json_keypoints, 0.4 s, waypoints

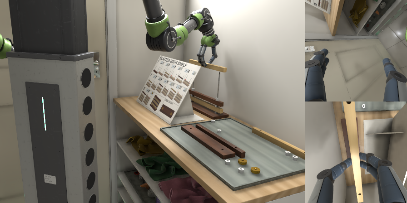R 575 -426 253, -9 6 -99, -66 74 10, 12, tips 0 -16 144, 12 13 147, -12 13 146. L 238 193 65, 75 -13 -64, -63 11 -77, 126, tips 0 75 145, 12 -74 147, -12 -74 147. Base. Camera -929 -583 475, 92 27 -28, 29 -96 2
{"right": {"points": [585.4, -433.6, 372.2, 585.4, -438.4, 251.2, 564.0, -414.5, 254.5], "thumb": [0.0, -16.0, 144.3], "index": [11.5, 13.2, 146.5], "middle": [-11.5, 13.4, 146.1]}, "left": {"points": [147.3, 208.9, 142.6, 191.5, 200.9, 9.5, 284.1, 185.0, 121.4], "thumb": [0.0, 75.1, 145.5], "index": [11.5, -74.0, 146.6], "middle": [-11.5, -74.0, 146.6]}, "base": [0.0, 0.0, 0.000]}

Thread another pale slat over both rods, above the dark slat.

{"right": {"points": [584.7, -434.2, 355.7, 581.0, -435.0, 235.3, 567.5, -419.8, 237.4], "thumb": [0.0, 1.0, 137.2], "index": [11.5, -1.7, 139.8], "middle": [-11.5, -0.7, 140.3]}, "left": {"points": [146.9, 209.0, 142.5, 191.4, 201.0, 9.5, 283.8, 185.1, 121.5], "thumb": [0.0, 75.2, 145.4], "index": [11.5, -74.1, 146.5], "middle": [-11.5, -74.1, 146.5]}}
